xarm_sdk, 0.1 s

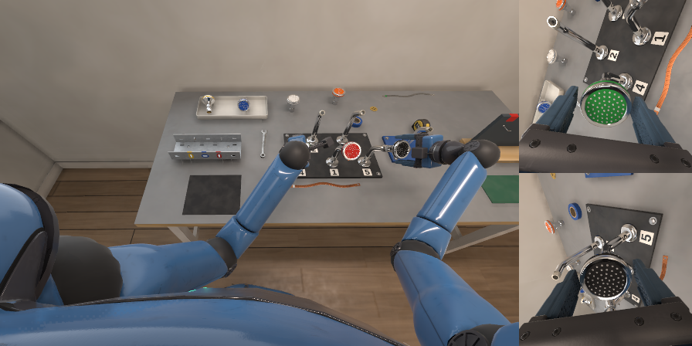R 673 -378 199, 59 39 -71, -68 -24 -70, 76. L 607 -39 200, 70 -13 -71, -71 -31 -64, 76. Base. Camera 100 13 799, 54 10 -84, 19 -98 0
right.set_servo_cartesian([673.3, -377.8, 199.5, -135.4, 6.8, -63.7])
right.set_gripper_position(687)
left.set_servo_cartesian([606.5, -38.8, 199.7, -137.9, -17.8, -81.9])
left.set_gripper_position(687)
base.move(0.0, 0.0, 0.0)

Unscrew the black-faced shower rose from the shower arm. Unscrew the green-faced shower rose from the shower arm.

right.set_servo_cartesian([672.6, -378.1, 200.1, -142.2, 26.2, -86.4])
left.set_servo_cartesian([605.8, -39.1, 199.4, -134.9, 2.3, -103.0])
base.move(-0.1, 0.0, 0.0)
